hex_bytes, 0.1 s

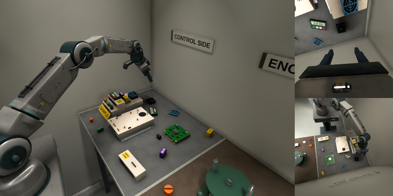R -6 474 1007, 35 90 26, -41 -10 91, 69. Camera 670, -1 53 85, 100 2 0

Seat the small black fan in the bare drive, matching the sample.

85081191085F7CD7985EB
